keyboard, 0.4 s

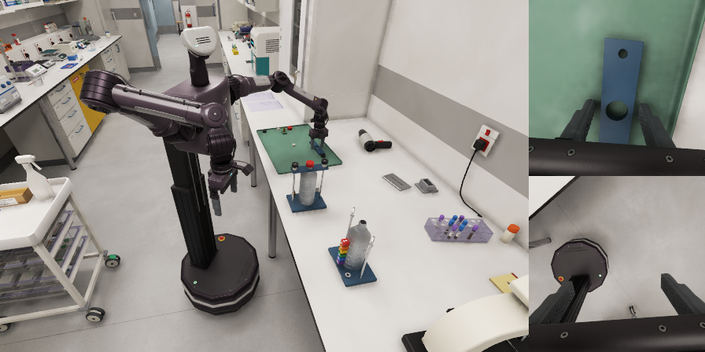R -130 586 670, 0 100 0, -32 0 -95, 110. L 329 882 1522, 0 100 0, 97 0 25, 55. Base. Camera 901, -1 59 81, 100 1 0

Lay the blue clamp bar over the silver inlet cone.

L> x22
